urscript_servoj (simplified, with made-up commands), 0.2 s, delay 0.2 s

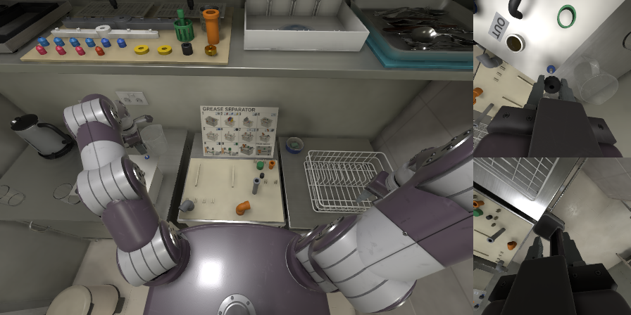R joints 53 -12 31 119 0 43 -9, 218 -396 357, 0 0 -100, -70 -71 0, 42. L joints 30 47 19 63 0 50 89, 499 444 230, 0 0 -100, 87 50 0, 31. Torso joints 939. Base. Camera 13 2 902, 55 2 -83, 3 -100 0
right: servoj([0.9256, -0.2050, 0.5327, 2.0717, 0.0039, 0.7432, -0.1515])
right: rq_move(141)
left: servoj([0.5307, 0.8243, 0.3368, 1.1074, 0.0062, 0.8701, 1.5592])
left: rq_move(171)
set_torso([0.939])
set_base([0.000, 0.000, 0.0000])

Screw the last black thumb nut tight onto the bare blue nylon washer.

right: servoj([0.9255, -0.2040, 0.5328, 2.0708, 0.0039, 0.7432, -0.1513])
left: servoj([0.5385, 0.8676, 0.3630, 1.1022, 0.0065, 0.8056, 1.5511])
left: rq_move(198)
set_base([0.000, 0.000, -0.0001])
